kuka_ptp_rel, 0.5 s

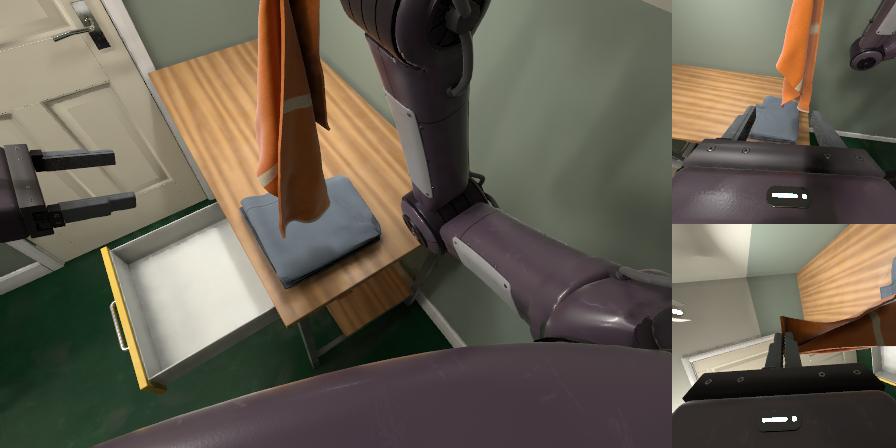R joints 54 0 -24 126 -11 -116 123, 518 -79 1465, 91 0 -40, -40 0 -91, 3. L joints 31 94 -36 122 -23 35 73, 466 194 1245, 34 -85 -40, -93 -37 0, 80. Torso joints 878. Base. Head -14 57. Camera 123 -15 1575, 52 -14 -84, -25 -97 0

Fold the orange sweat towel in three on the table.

R: GRIP(2.5)
